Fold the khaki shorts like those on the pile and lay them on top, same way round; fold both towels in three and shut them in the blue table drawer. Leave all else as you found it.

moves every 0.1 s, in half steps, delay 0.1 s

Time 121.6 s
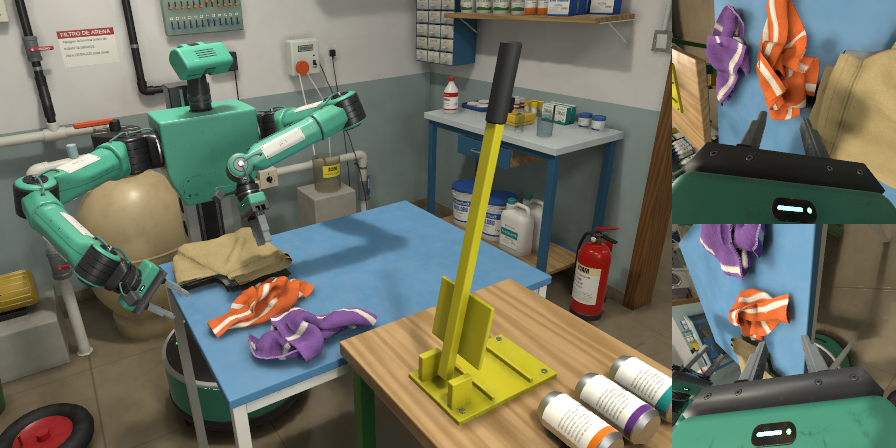C524 R399668520558571539444570455050e303612568 L441658578528586457453551572050e501585652

R504516481511512496500 L502502491498498498500
R503506493 L502500498
R500498502500502500500
R500496502
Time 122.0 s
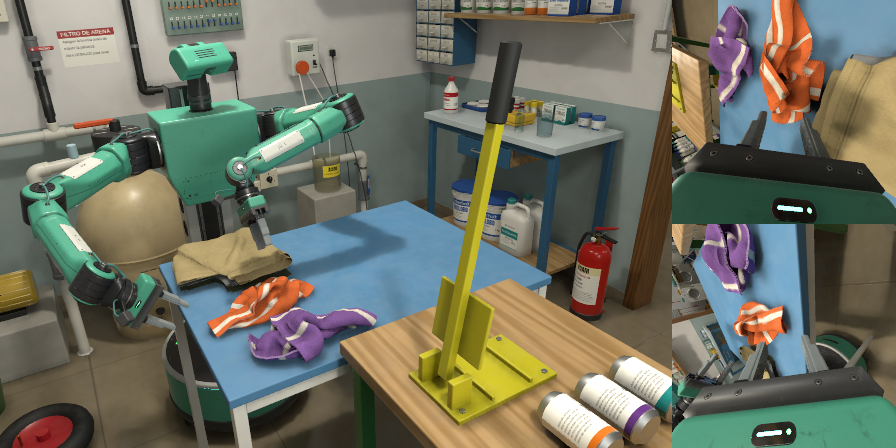C524 R400672516563567539443574465050e307616567 L441659576529585456453553571050e500586651

hold
hold
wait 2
R501496506 L501496504
R504492507 L501494506
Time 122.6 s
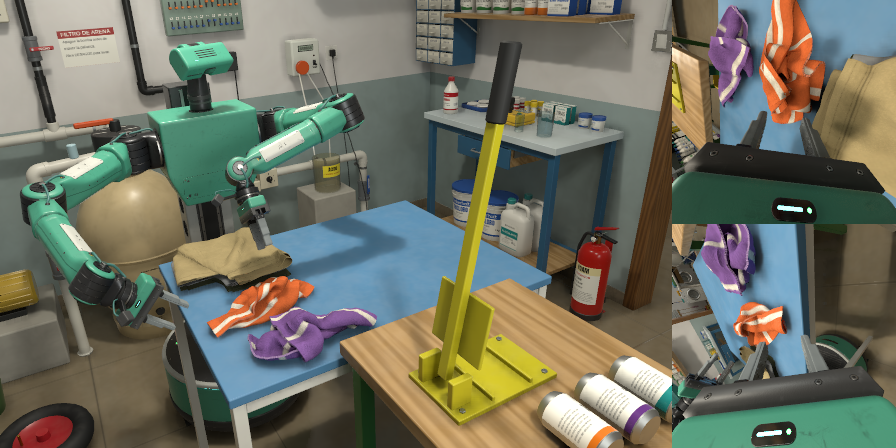C524 R400672516563567539443574465050e307616567 L441659576529585456453553571050e500586651

R504492509 L502494508
L502496508
R501496504
hold
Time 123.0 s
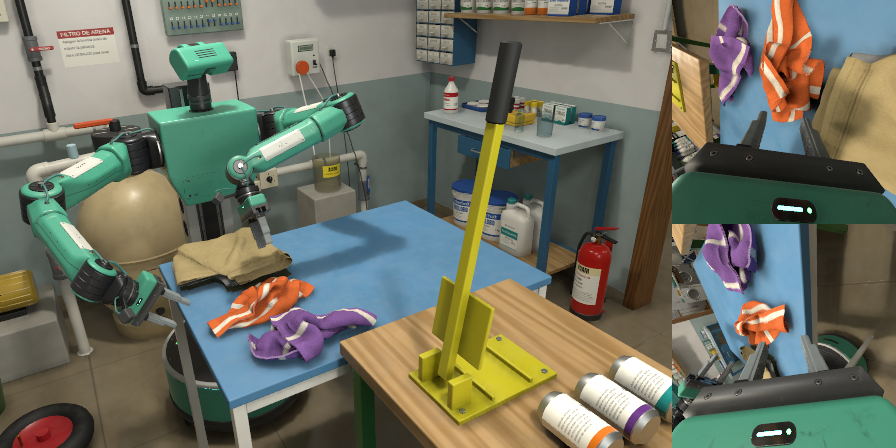C524 R400671517563567539443574465050e306616567 L442658577529585456453553571050e500586651

hold
R506504499503500495497 L515492511501504506500
R513514495504498491491 L533486520503506514500
R522522496506498489500 L555480528504510520500e567504566
R525524495508496488495 L570480533507512523500
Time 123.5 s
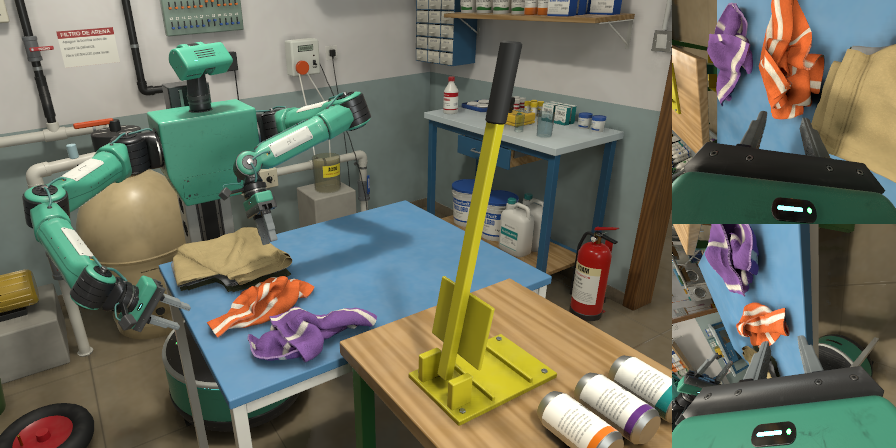C524 R402673516566563541447577466041e309618567 L446657579522587456452549573050e505586656

R522522498509496486500 L574478534507512523500
R519520502509498486500 L576480531507512523504
R515518505506498489500 L575482530505510524500
R516516507504498491500 L575484530505510525503
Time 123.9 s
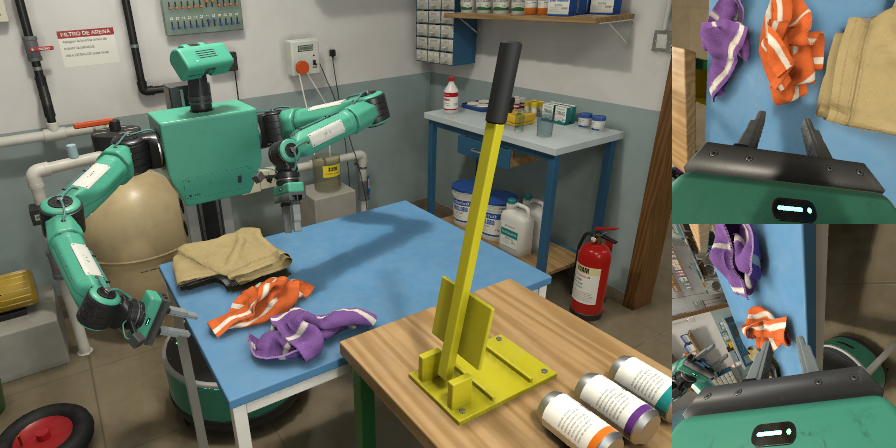C524 R406678515570554547455584471036e316626566 L462652585503591459452537579054e521589674

R516512509505498493500 L579486527505510525500
R514512509507500493497 L580486524505510525500e535530572
R514510507505500493500 L580488522505510524500e527528562
R510510508505498493500 L577488519504508522503e521528551
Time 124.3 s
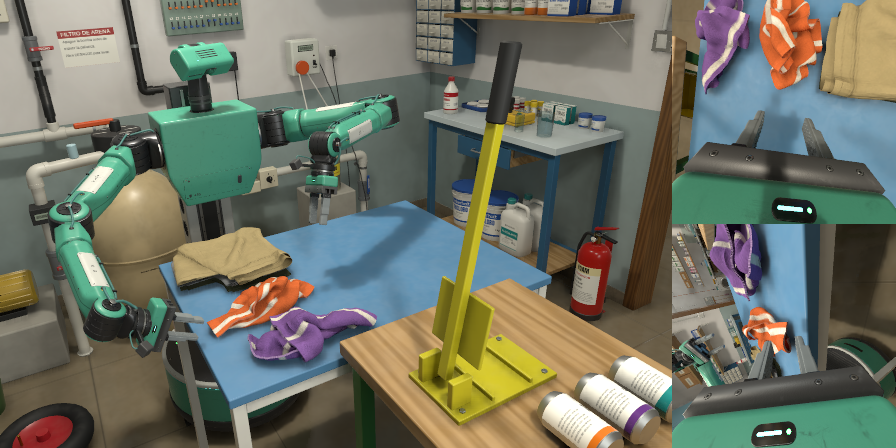C524 R410682517573547550461588474033e322632566 L481649591480591464452523584057e532598695

R508504509503498493500 L562490516504506518500e513522534
R507504507 L541494512502504512500
R503500504502500498500 L520496508
hold
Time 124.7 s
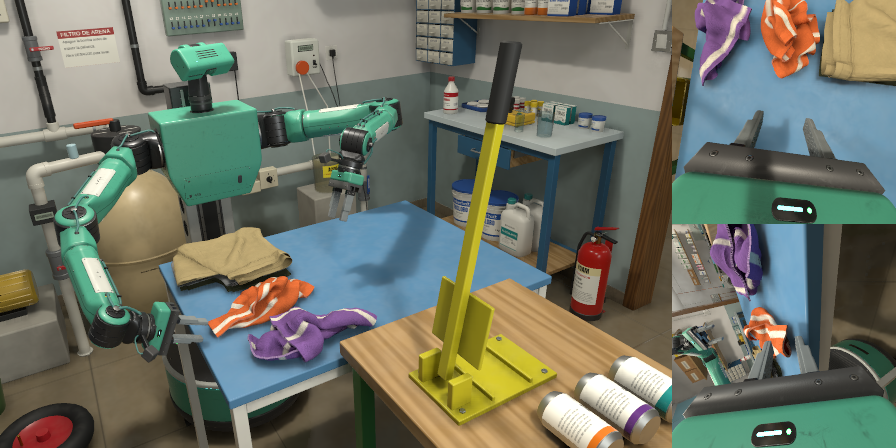C524 R412683517574544551464590475033e323634567 L491648593471589466453517586060e534601701

hold
hold
L498498500
hold
R496498503 L498498498
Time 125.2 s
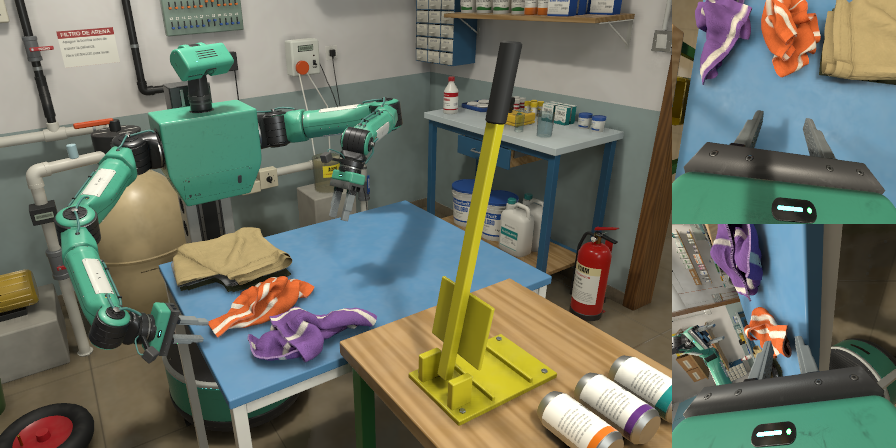C524 R412683517574543551464590475033e324634567 L491648593471589466453517586060e535601702

hold
hold
L498498502
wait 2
R504496507
R510498510
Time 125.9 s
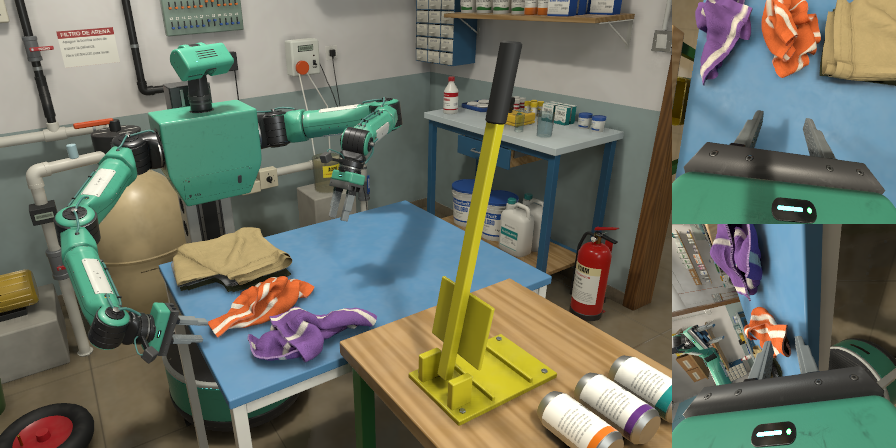C524 R412683517574543551464590475033e324634567 L491648593471589466453517586060e534601701

R517498513
R522498518e510494500
R524498520
R522498516
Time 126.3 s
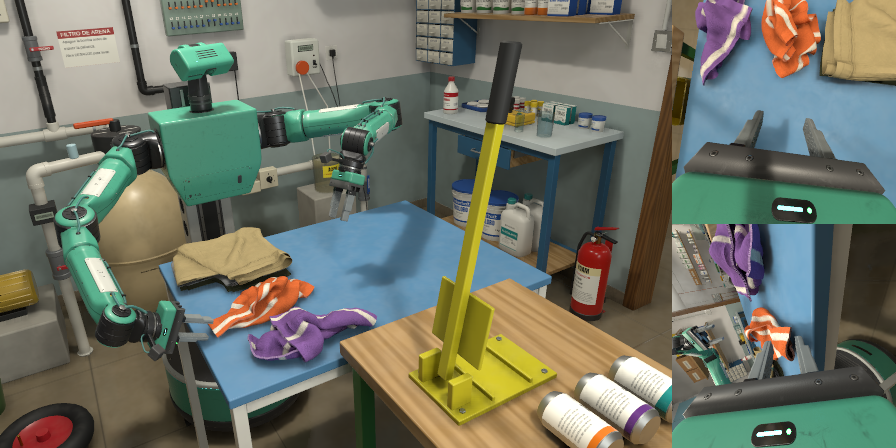C524 R415683520574543552464590475033e324633567 L491648593471589466453517586060e534601701

R522498518
R522498516
R517498515
R512498510
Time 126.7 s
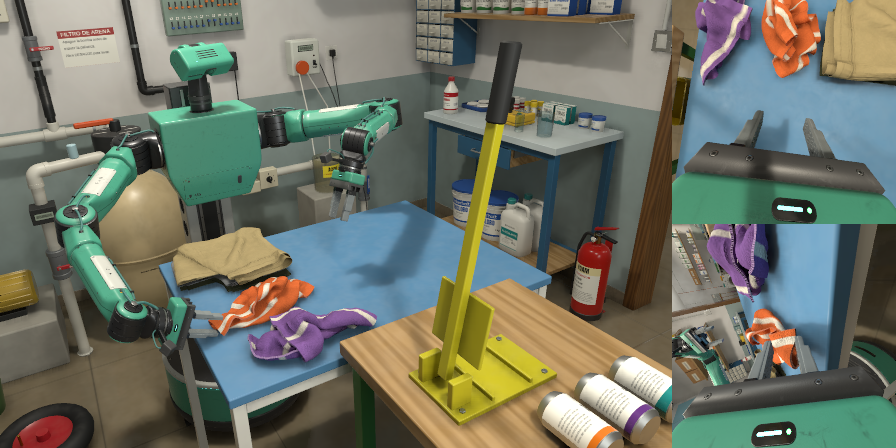C524 R421683523574543551464590475033e324633566 L491648593471589466453518586060e534601701

R506498507
hold
hold
hold
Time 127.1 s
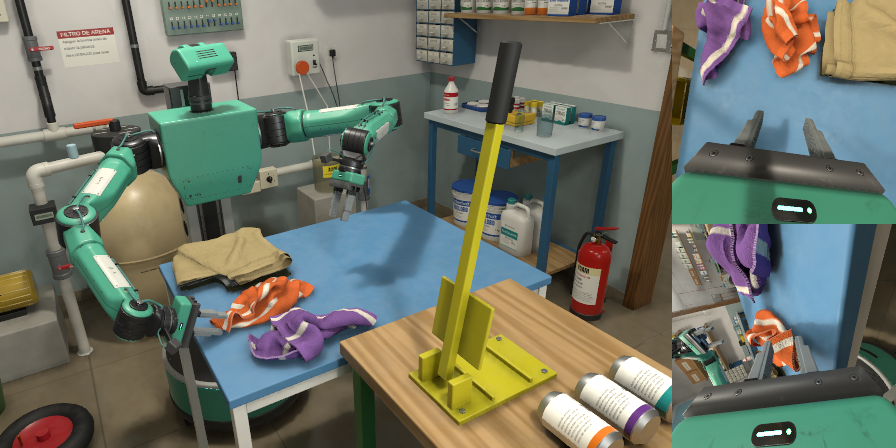C524 R422683524574543551464590475033e324633566 L491648593471589466453518586060e534601701

R498498502500500500494
hold
hold
hold
R498496502500500500489
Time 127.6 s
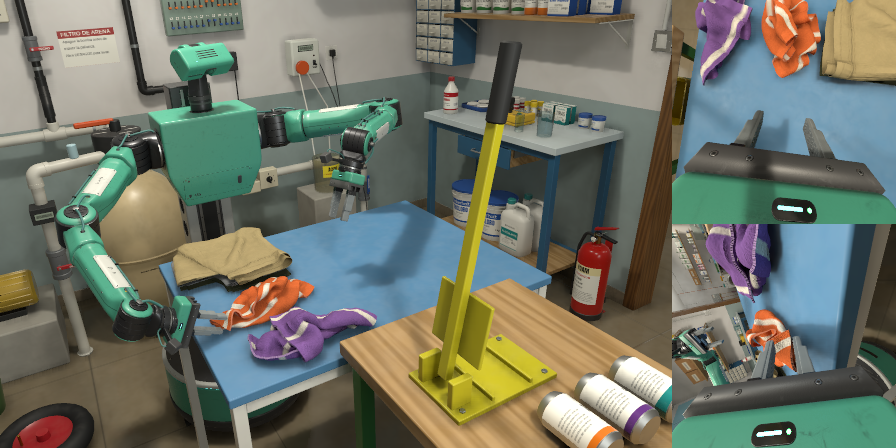C524 R422683524574543551464590475027e324633566 L491648593471589466453518586060e534601701

hold
hold
hold
R498498502498500500492
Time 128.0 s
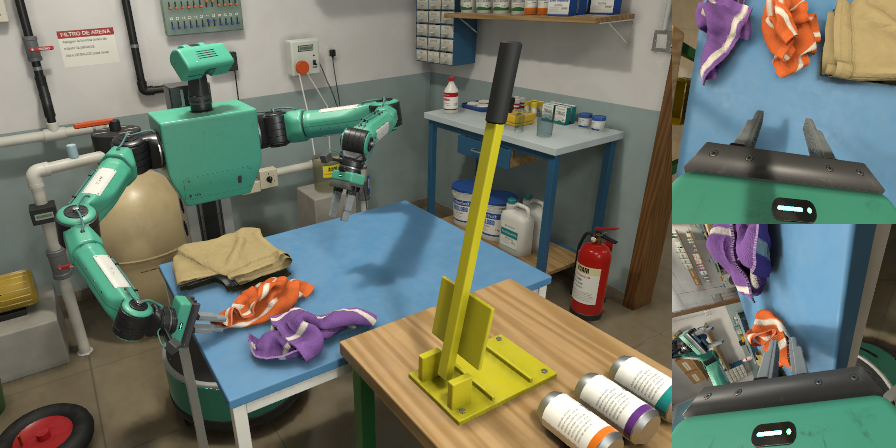C524 R422683524574543551464590476016e324633566 L491648593471589466453518586060e534601701

hold
hold
hold
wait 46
R498498502500500500495
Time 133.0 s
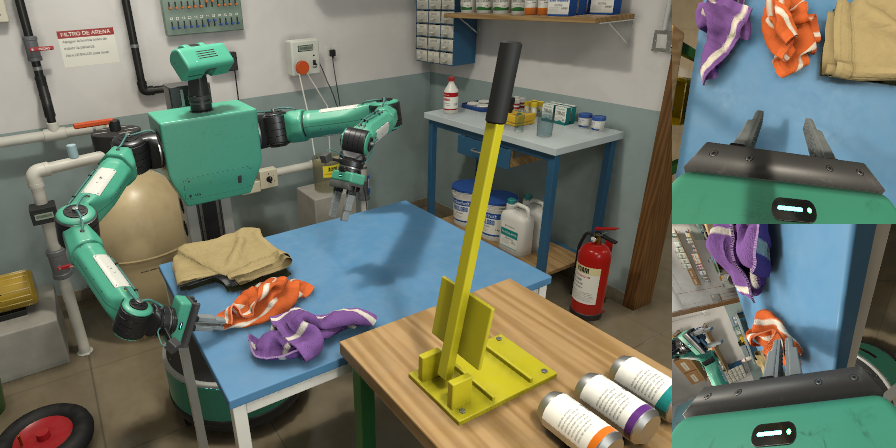C524 R422683524574544551464590475005e324633566 L491648593471589466453518586060e534601701

hold
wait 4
R500498502500500500511
hold
hold
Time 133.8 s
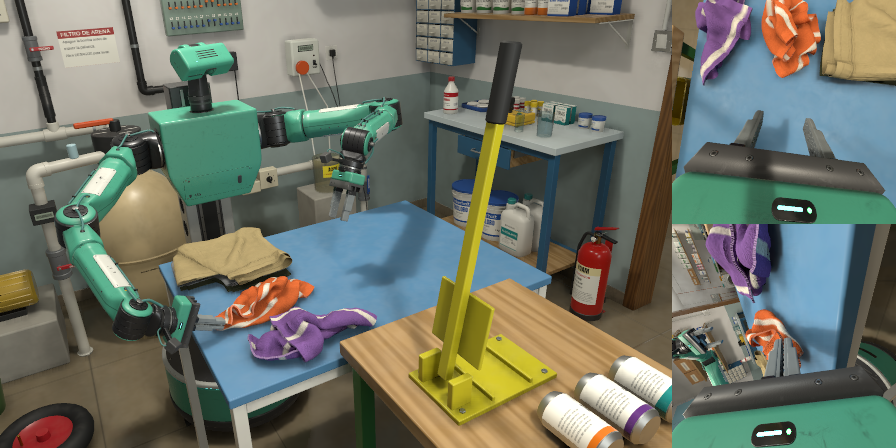C524 R422683524574544551464590475013e325633566 L491648593471589466453518586060e534601701

hold
R499498504500500500513
hold
hold
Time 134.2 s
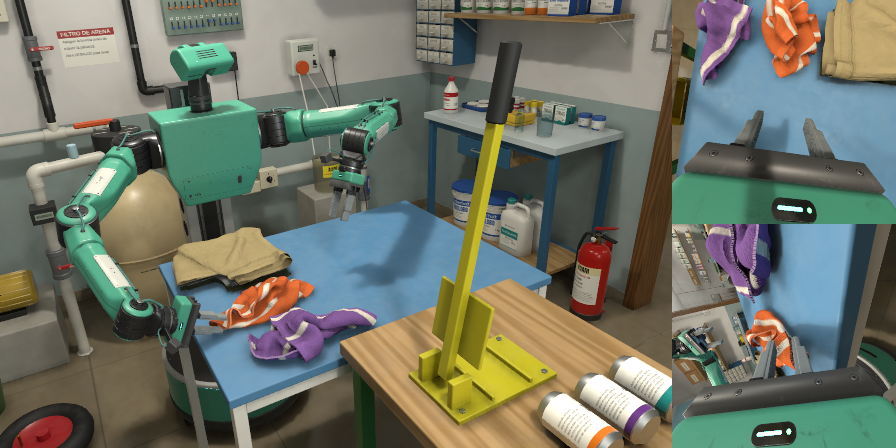C524 R422683524574544551464590475026e324633566 L491648593471589466453518586060e534601701

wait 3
R500498498
R503498493
R507500493
R511500494
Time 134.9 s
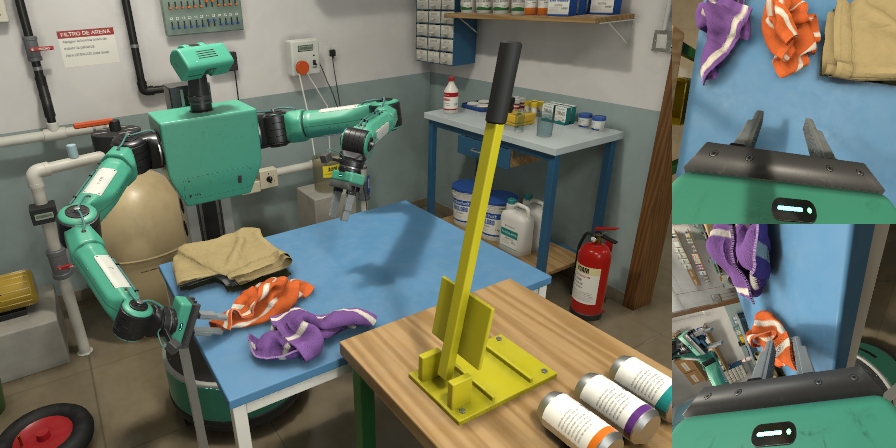C524 R423683523574544551464590475026e327633566 L490648593471589466453518586060e534601701

R513500502
R514498509
R515498511
R515498511
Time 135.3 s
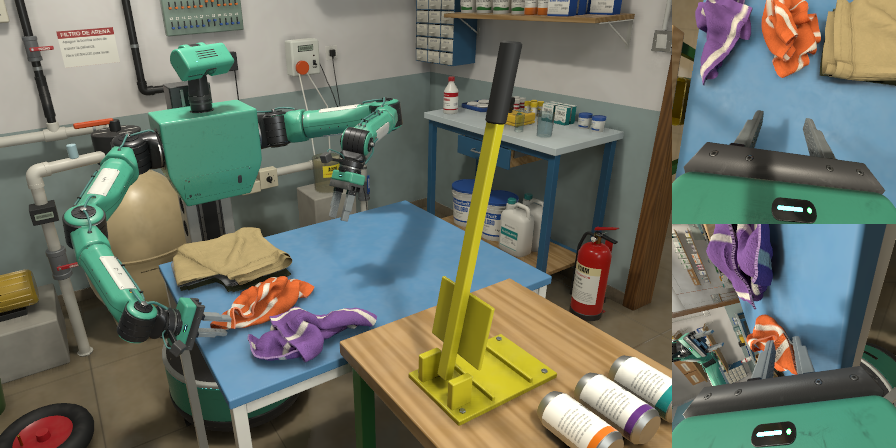C524 R425684523574544551464590475026e329634567 L491648593471589466453517586060e534601701

R513498512
R508498509
hold
R500498502
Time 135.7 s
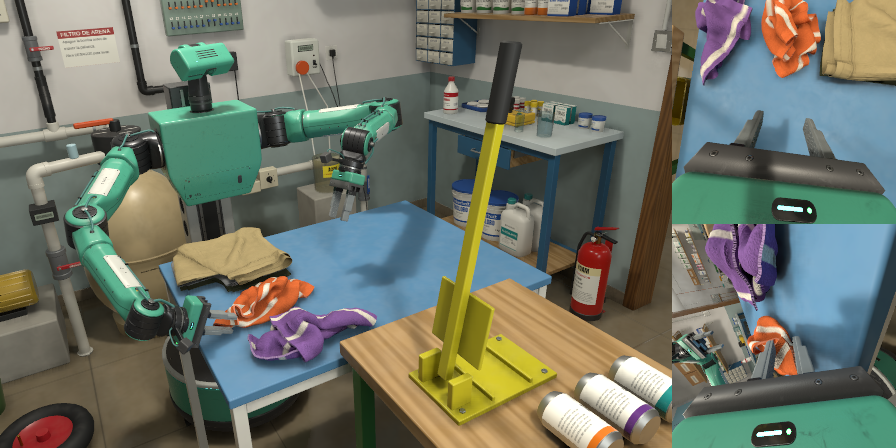C524 R428684525574544551464590475026e330634567 L491648593471589466453518586060e534601701

hold
hold
R499498496
R502496489
R507496484
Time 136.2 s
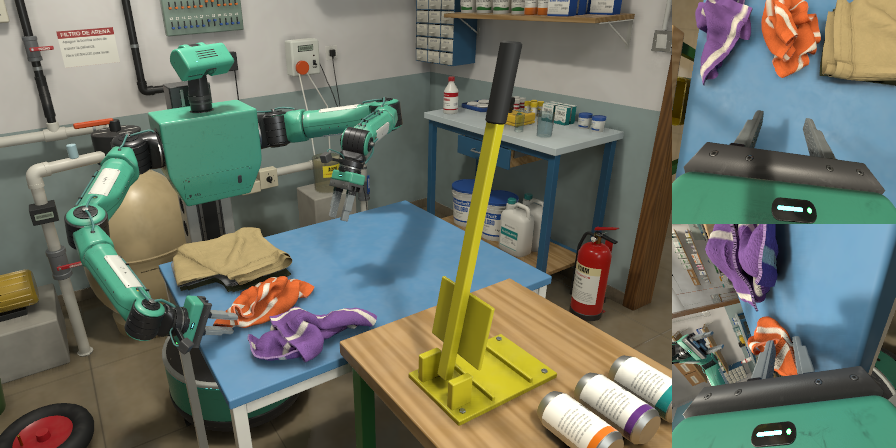C524 R428684524574544551464590475026e332634567 L491648593471589466453518586060e534601701

R513496485
R520496498
R525496511
R519498514
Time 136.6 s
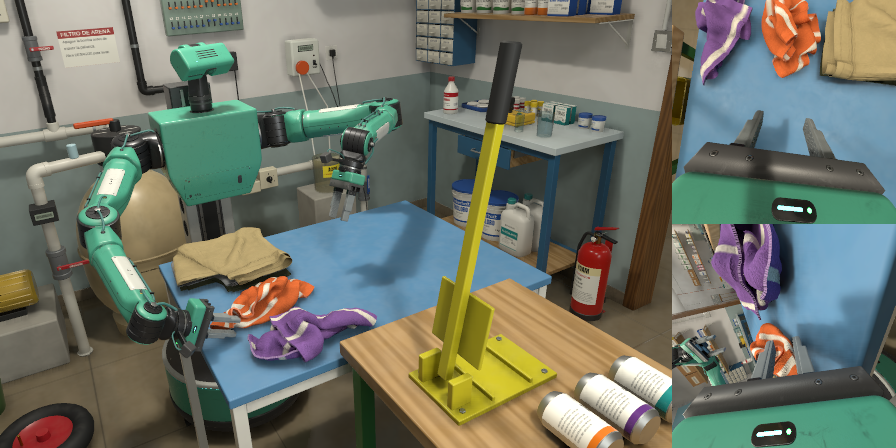C524 R432684522574544551464590475026e339634567 L491648593471589466453517586060e534601701

R513498512
R506498507
hold
hold
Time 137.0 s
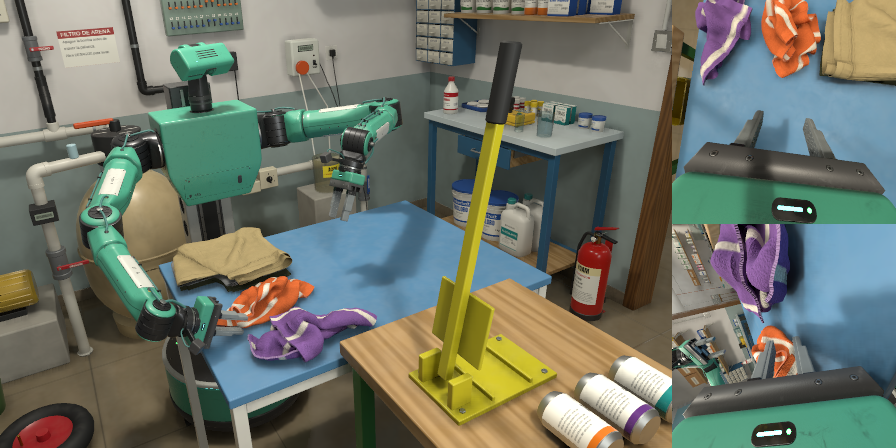C524 R435684523574544551464590475026e339635567 L491648593471589466453518586060e534601701

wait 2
R497498507
R494498509
R490498512
R491498514
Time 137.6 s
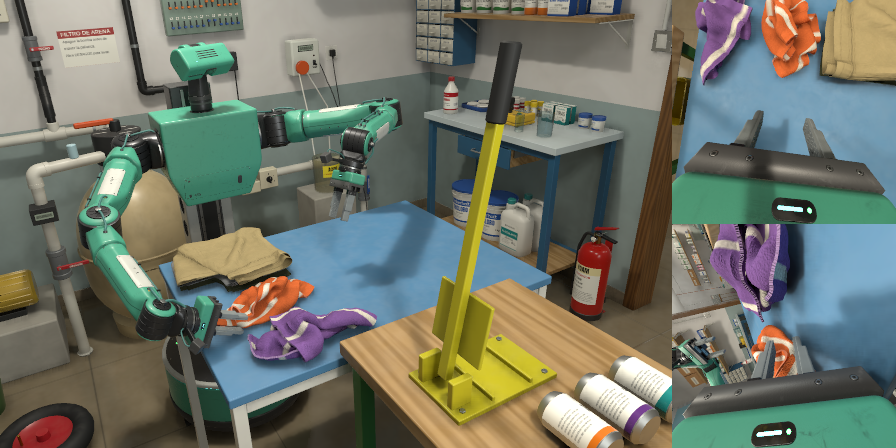C524 R434684524574544551464590475026e338634567 L491648593471589466453517586060e534601701

R491496514
R491498514
R492498512
R494498509
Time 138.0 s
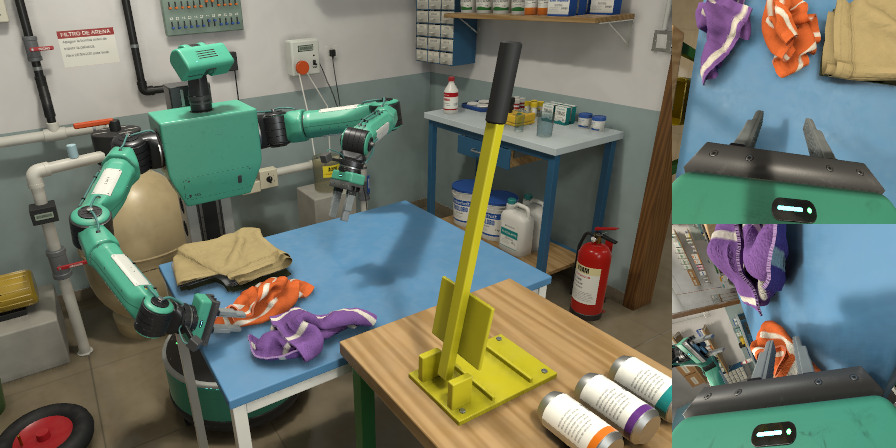C524 R433684527574544551464590475026e332634567 L491648593471589466453518586060e534601701

hold
hold
hold
R497492484500500500504
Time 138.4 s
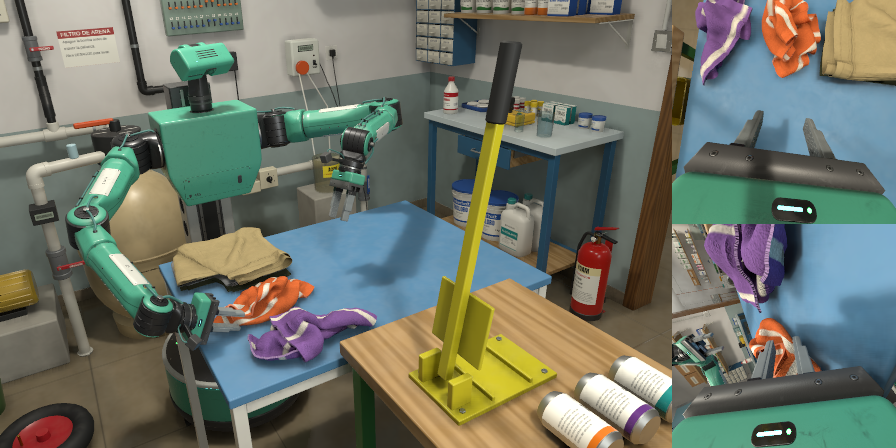C524 R432684527574544551464590475026e331634567 L491648593471589466453517586060e534601701

R496486468498500500506
R495484476492500510500
R494486493486502521500
R494480501483502526500
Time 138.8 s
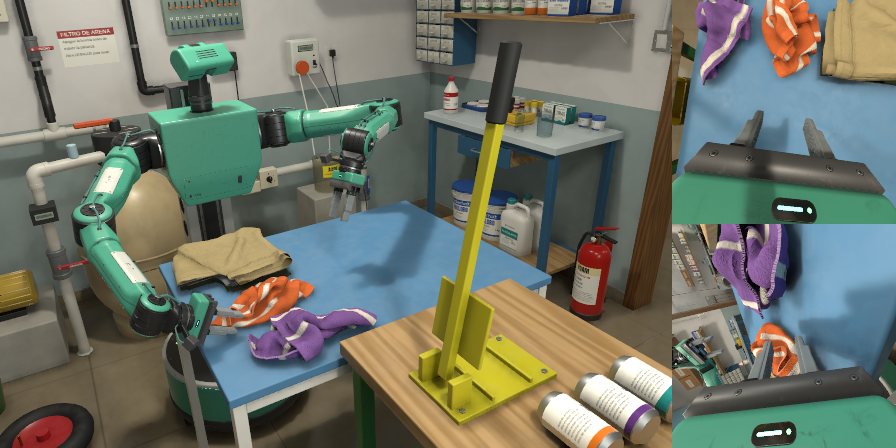C524 R432682522572550549459587472032e335632567 L491648593471589466453517586060e534601701

R493476504483502526505
R492474502483502526500e501444494
R495474503483500526500e506440499
R495474503483500526500
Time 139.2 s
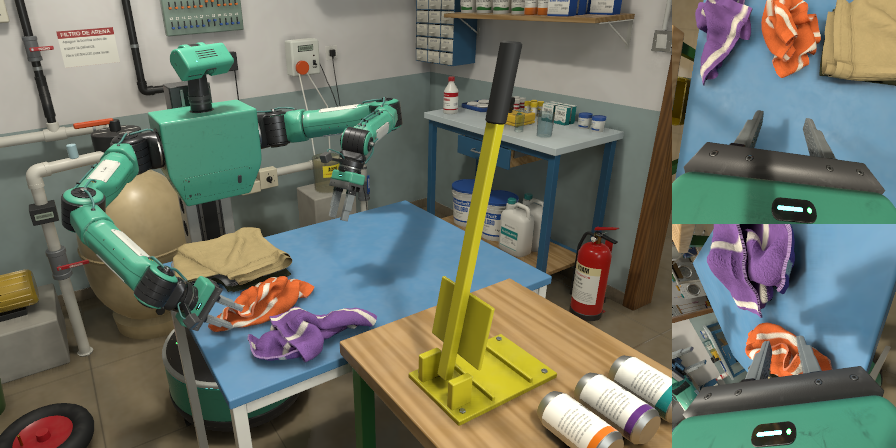C524 R430677522561568541443573462037e332621565 L491647593471589466453518586060e534601701

R493478504481500526503
R491486504481500528500
R493492504483500528500
R495494505483500526500
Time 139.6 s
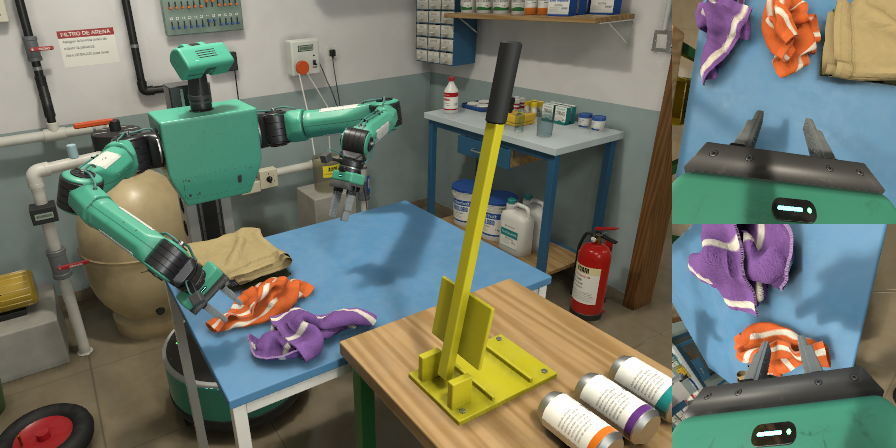C524 R429674523546584530430555454040e333608565 L491648593471589466453518586060e534601701

R495494505483500526500
R495494507483500526500
R496496509483500528503
R496496509483500528500
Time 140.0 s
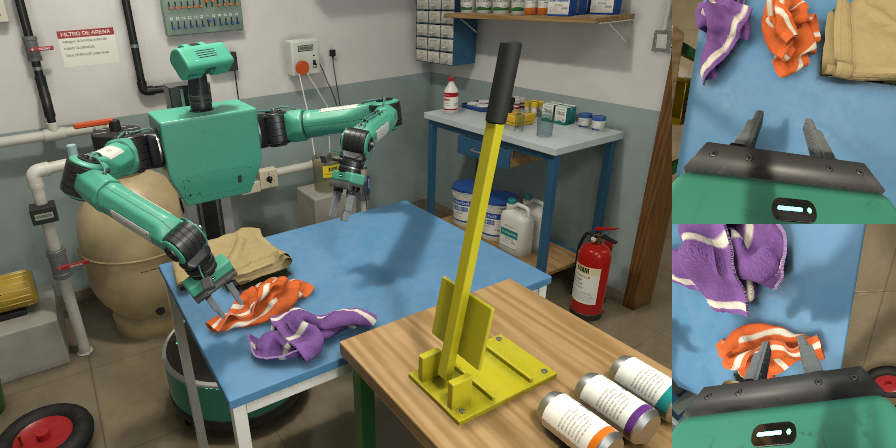C524 R428673524526595517421531448043e339598566 L491648593471589466453517586060e534601701

R496494509483500526500
R496496509483500526500
R496496509483500526500
R498496509486500521500e535492509
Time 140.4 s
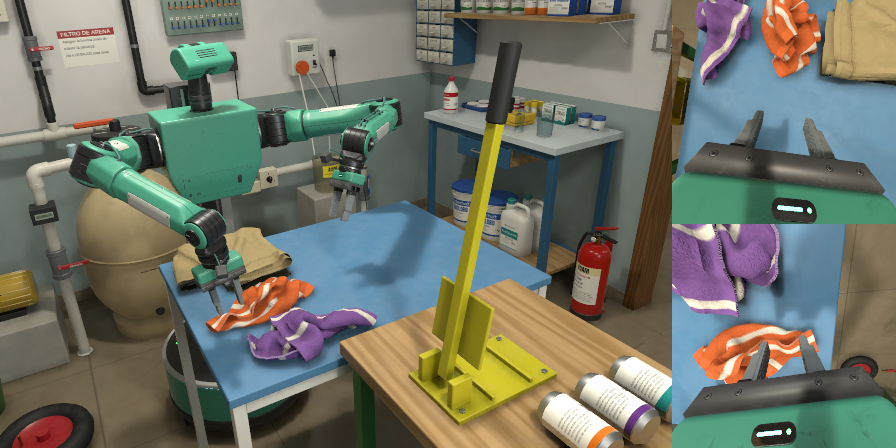C524 R428672525507600505417508445043e346591569 L491648593471589466453518586060e534601701

R497496507491500514500e522500506
R496498503495500507500
hold
hold
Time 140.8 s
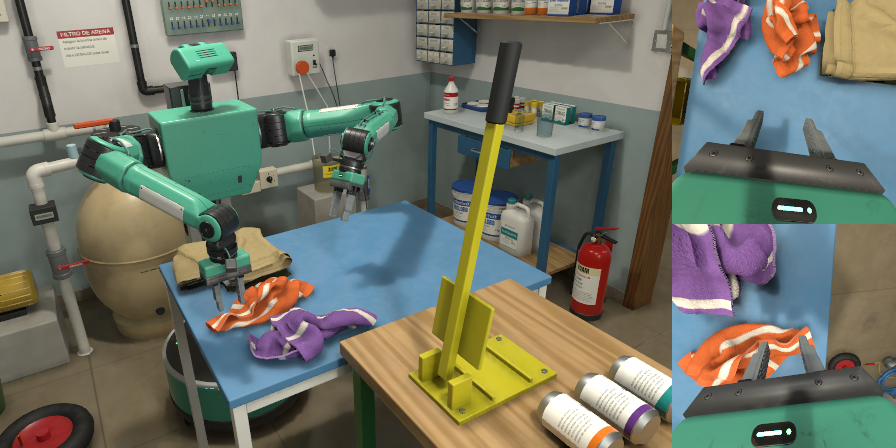C524 R428672526500600500417500445043e349590570 L491648593471589466453518586060e534601701

hold
hold
hold
R498500502
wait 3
R492502502502498498504
R484508501501498496509
